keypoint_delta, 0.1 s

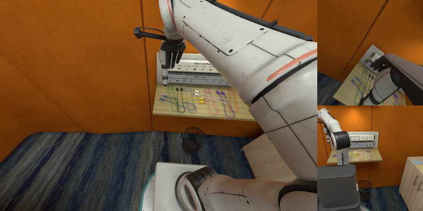R 37 293 489, 0 100 0, 7 0 100, 136, tips 21 -16 175, 30 148 177, 6 149 178, -18 150 173, -40 147 146. Base. Camera 1439, 0 74 67, 100 0 0

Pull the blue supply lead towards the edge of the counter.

R500513500t500500500m500500500r500500500 B500500500
